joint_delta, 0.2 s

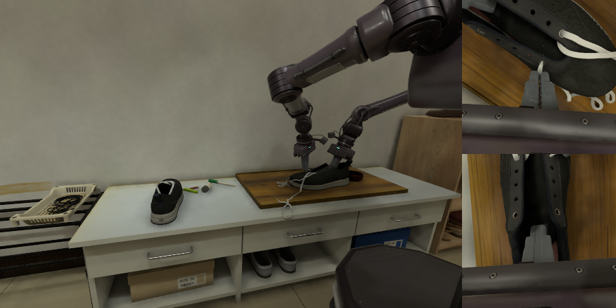R joints 72 22 -106 76 -44 5 -129, 489 6 486, -2 42 -91, 100 3 -1, 0. L joints 62 33 -83 77 -62 -14 154, 529 116 497, 10 -22 -97, -46 85 -24, 2. Torso joints 471. Base. Camera -331 704 808, 94 -25 -25, -25 -97 2

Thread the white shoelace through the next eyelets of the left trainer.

R500500500501499500500500 L479531501571545425543501 B500500500
